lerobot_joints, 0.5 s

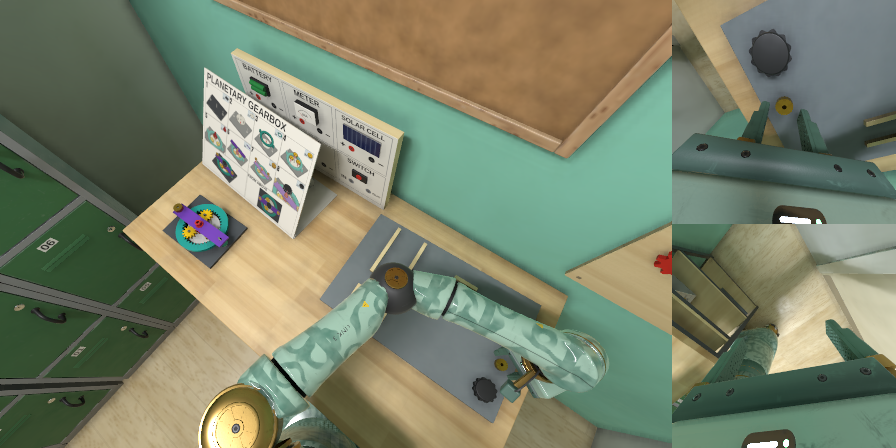R joints 108 66 -71 96 -145 146 152, 505 -404 187, 0 0 -100, 0 -100 0, 110. L joints 98 19 -82 77 122 -116 89, 588 86 43, -1 0 -100, 12 99 0, 40. Torso joints 209. Camera 275 229 776, 18 41 -89, 88 -46 -4
{"right_j1.pos": 108.2, "right_j2.pos": 65.8, "right_j3.pos": -71.3, "right_j4.pos": 95.5, "right_j5.pos": -144.9, "right_j6.pos": 146.3, "right_j7.pos": 152.0, "right_grip.pos": 100, "left_j1.pos": 97.8, "left_j2.pos": 18.6, "left_j3.pos": -82.4, "left_j4.pos": 77.0, "left_j5.pos": 121.7, "left_j6.pos": -115.7, "left_j7.pos": 89.2, "left_grip.pos": 36, "t1.pos": 209.0}

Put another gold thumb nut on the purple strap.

{"right_j1.pos": 108.2, "right_j2.pos": 65.8, "right_j3.pos": -71.3, "right_j4.pos": 95.5, "right_j5.pos": -144.9, "right_j6.pos": 146.3, "right_j7.pos": 152.0, "right_grip.pos": 100, "left_j1.pos": 95.7, "left_j2.pos": 19.1, "left_j3.pos": -82.6, "left_j4.pos": 77.9, "left_j5.pos": 119.1, "left_j6.pos": -113.9, "left_j7.pos": 88.6, "left_grip.pos": 36, "t1.pos": 209.0}
